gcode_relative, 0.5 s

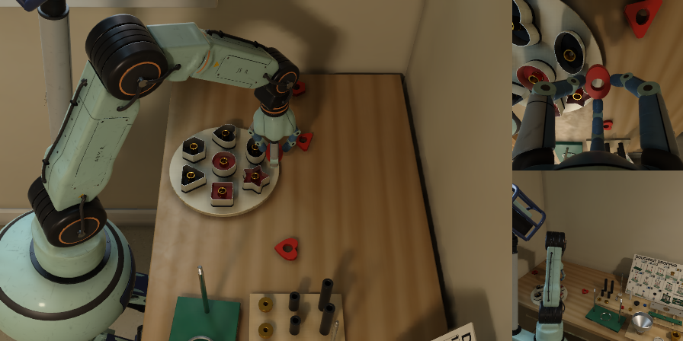R 366 224 878, 2 -1 -100, 86 -51 2, 42, tips 0 -29 147, 26 14 147, -25 15 146. Base. Camera 333 -651 1987, -1 60 -80, 100 1 0

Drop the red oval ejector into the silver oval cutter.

G91 G1 X-38.9 Y34.6 Z-9.3 A0.0 B0.1 C0.2 S27.2
